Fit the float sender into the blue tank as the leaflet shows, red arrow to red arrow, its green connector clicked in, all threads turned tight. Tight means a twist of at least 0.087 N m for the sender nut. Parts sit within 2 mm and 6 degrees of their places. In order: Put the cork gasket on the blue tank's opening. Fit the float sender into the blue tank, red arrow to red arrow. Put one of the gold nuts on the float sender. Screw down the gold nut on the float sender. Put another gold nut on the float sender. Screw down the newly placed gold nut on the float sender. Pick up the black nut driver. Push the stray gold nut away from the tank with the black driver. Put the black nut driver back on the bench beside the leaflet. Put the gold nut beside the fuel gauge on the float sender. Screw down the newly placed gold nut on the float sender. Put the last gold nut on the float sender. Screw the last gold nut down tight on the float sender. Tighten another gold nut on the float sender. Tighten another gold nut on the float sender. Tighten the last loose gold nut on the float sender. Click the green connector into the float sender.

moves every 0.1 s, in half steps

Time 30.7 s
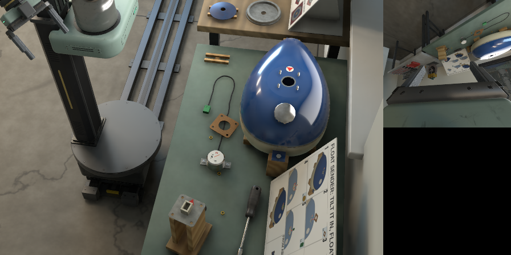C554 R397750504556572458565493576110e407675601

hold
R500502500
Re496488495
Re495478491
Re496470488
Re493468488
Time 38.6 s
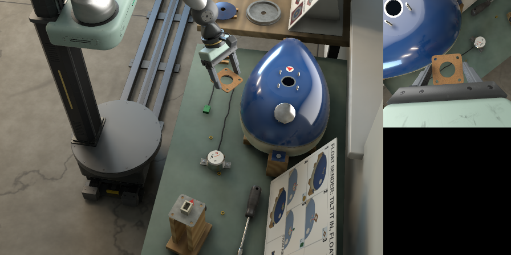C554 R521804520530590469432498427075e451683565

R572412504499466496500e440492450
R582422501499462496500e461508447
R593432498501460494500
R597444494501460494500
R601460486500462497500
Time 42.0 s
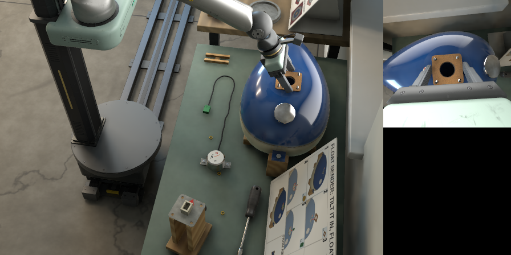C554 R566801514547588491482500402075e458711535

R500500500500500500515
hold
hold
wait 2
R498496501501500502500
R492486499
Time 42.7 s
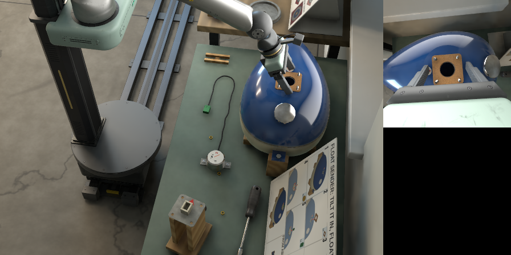C554 R566801514547588492482500402090e458711535

R480470491
R467460478
R452456462499502498500
R438458447500504497500
R427464430500504497500
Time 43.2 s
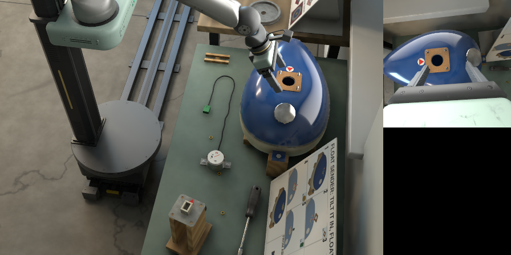C554 R555790506547588491480500402090e446704533

R420474415500506497466
R419484411499508498500e429496472
R419488411499508496500
R422492408499510496500
R423494406499510496500
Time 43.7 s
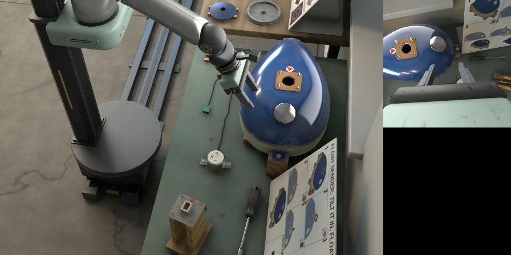C554 R532785481549586486473500404056e427703526

R423498406499510496500
R421500404499510496500
R424502404498510497500
R426504403498510497500e452536472
R427506402498510494500
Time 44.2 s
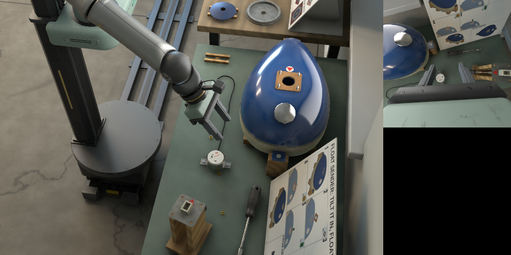C554 R511785454551584480464500407056e413710519

R427510402498510494500
R430514402498508497500
R433518403498508497500
R436528403
R448532411499504498500
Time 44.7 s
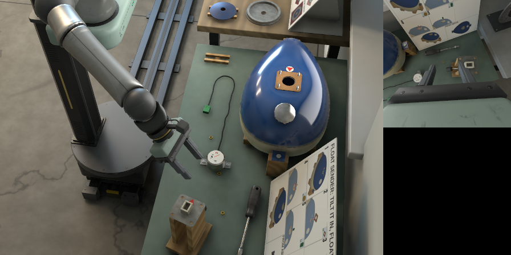C554 R492790427553581476457501410056e406725511

R460536424499504498500
R472532443
R483526462
R494518479498502501500
R498508491
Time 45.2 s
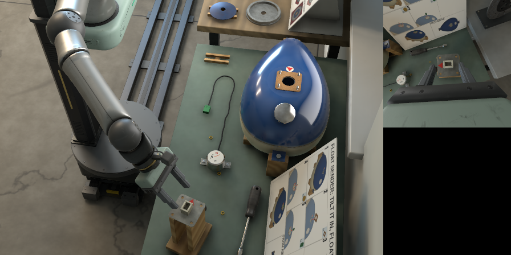C554 R485798413553581474456500410056e410739506

hold
R500500500
hold
R502502499
R503508498
R506518498501500502500
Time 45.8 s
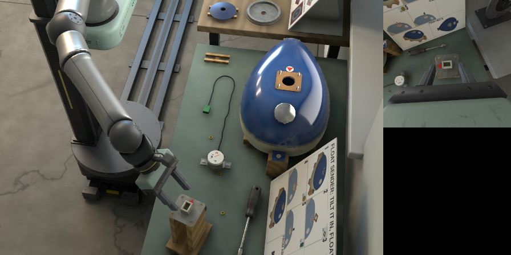C554 R485799412552581474455500411056e411740506

R510526497502500503500
R513530494502502503500
R513532494
R511530494500500503500
R506524495
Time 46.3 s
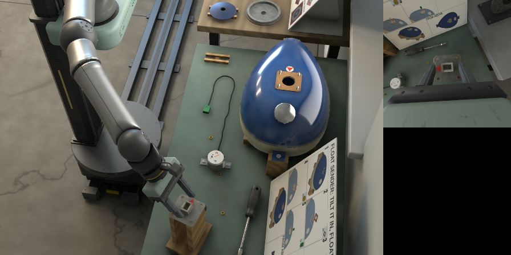C554 R488807411550583475455500411056e417746505

R508516497
R503510498
R502506499
hold
hold
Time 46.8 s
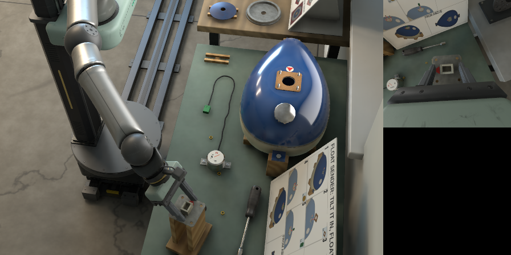C554 R489810410550583474455500411056e419749505

R500500500500500500460
R500500500500500500460
R500500500500500500460
R500500500500500500490
R500500500502500499490
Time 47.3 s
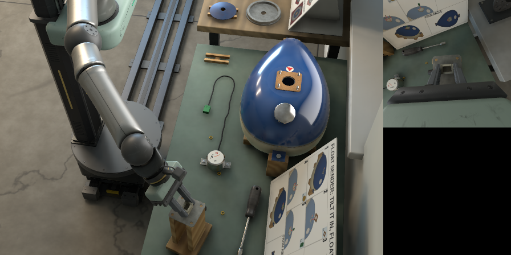C554 R489810410550583475455500411029e419748505

R500500500502500499490
hold
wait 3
R501494502
R502488503
R505476509
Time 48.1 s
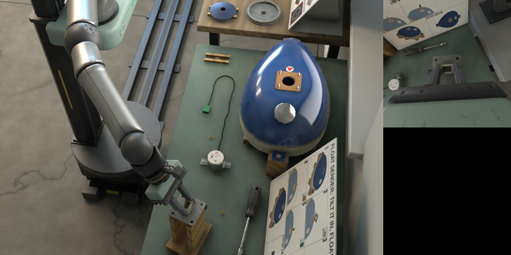C554 R489808411550583475455500411029e419748505

R511466520
R516454533e473446508
R522444544e472436512
R529438556e476426519
R534438565498500501500e483420524
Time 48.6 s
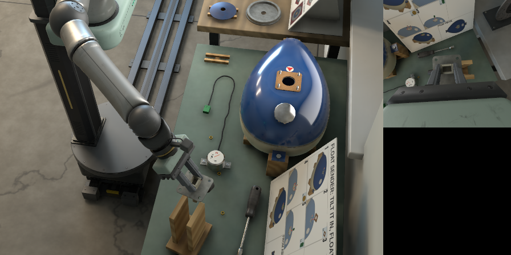C554 R496794423550583474455500411029e413732508

R539438571497498502500
R543436573495496504500
R549436578494496505500
R552440581491494507500
R555442582485492510500
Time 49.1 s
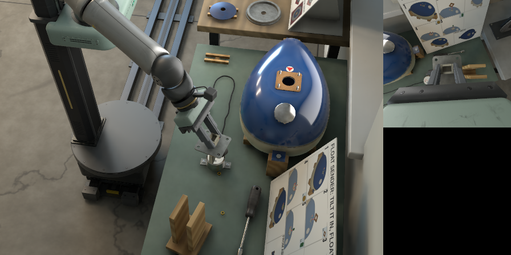C554 R508777444547583470458491410029e415709519

R557444582482492509500e533430555
R559448584480490511500
R560450582480490511500
R562452581479490509500
R563452583476488509500
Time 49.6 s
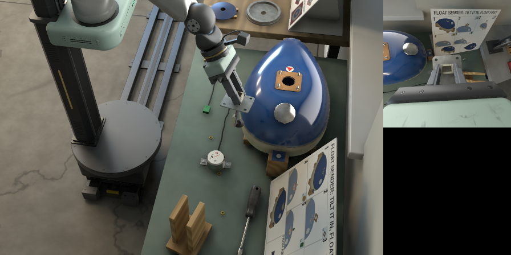C554 R525763467543580457469469410029e426691537

R565454582476488509500
R566456583476490509500e544466562
R567460585477490506500
R567464585478490505500
R570468585478490505500
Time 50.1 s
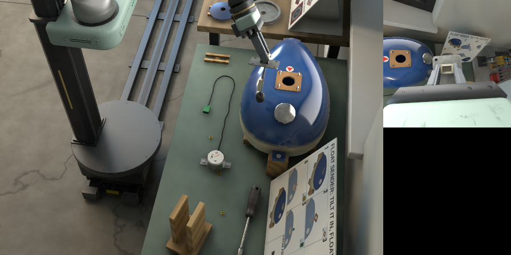C554 R544752491543571444481447417029e438682555

R571472584480492503500
R571482584483494501500e542504533
R569492581487494500500
R559504568492496499500
R548510554494496499500
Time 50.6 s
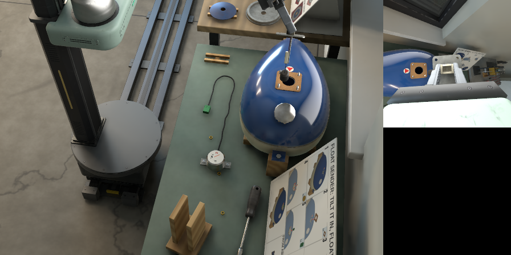C554 R562749512545564438485437424029e450683564

R533512538
R519512521
R507506509
hold
hold
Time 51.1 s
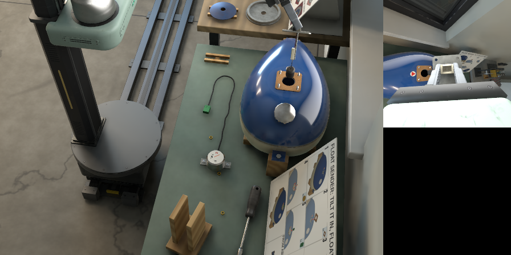C554 R566751517546564438486436424029e454685566

R500500500498500501500
hold
hold
R501506502
R501514504
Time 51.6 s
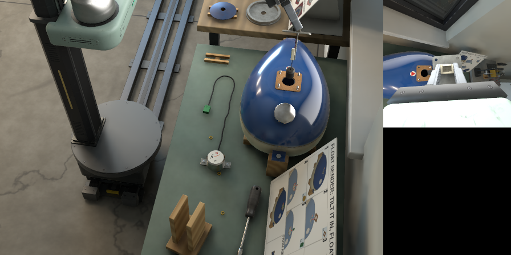C554 R566752517546563438486436425029e455685566

R501526507
R502534509
R503542510
R502548512
R502550512
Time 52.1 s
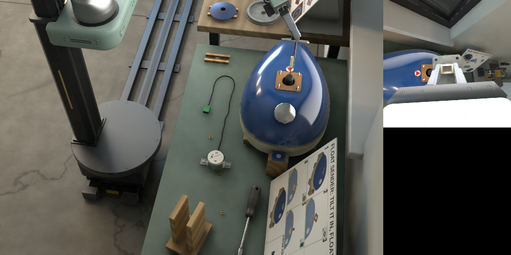C554 R567763520546563438486436425029e458687566

R502550512e518514494
R502550509502500499500
R501548504506500498500
R500546503512498498500
R499540498518500496500
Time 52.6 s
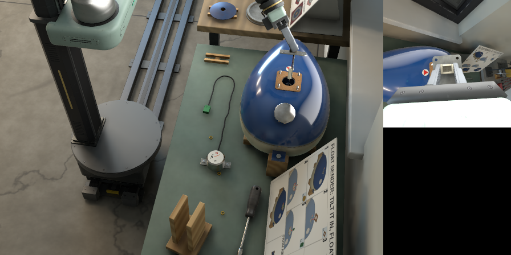C554 R567777521547567442486441421029e462691564

R499532498525500496500
R498524501528500496500
R499516498529500495500
R499514496531500494500
R498514488531500494500
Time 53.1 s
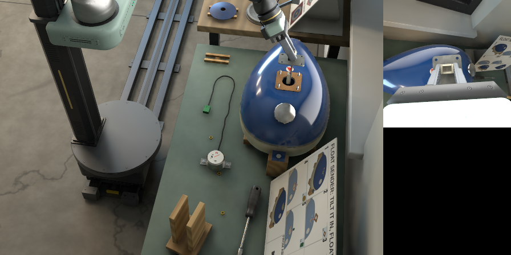C554 R567783520550578462483466408029e459694554

R496512482528500493500
R495512481528500493500
R497514480529500495500
R498518481526500494500e473544434
R498522484521500494500
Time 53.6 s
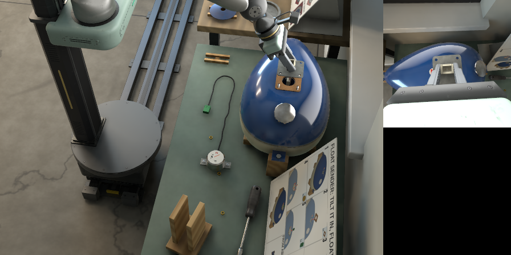C554 R566788515554582483481492402029e452703538

R498526491515498496500
R499528496509498498500
R499528498507500499500
R499524498
R499520498
